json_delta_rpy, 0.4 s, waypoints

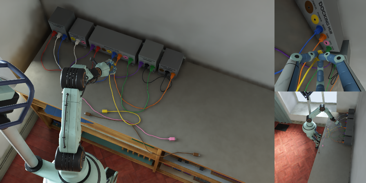R 631 80 910, 79 -23 -57, 16 -82 55, 6, tips 0 -15 145, 2 2 140, -13 8 145. Base. Camera -206 -403 2512, 41 15 -90, 36 -93 0

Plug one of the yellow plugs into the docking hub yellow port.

{"arm": {"position": {"x": 37.7, "y": 75.2, "z": -16.1}, "rotation": {"roll": -1.0, "pitch": 0.4, "yaw": 7.5}, "grip": 0.07, "thumb": {"thumb_x": -1.0, "thumb_y": 26.0, "thumb_z": -17.0}, "index": {"index_x": -5.0, "index_y": -5.1, "index_z": -3.9}, "middle": {"middle_x": 27.0, "middle_y": -28.0, "middle_z": -30.0}}, "base": {"forward": -0.1, "left": 0.3, "turn_left": 0.0}}
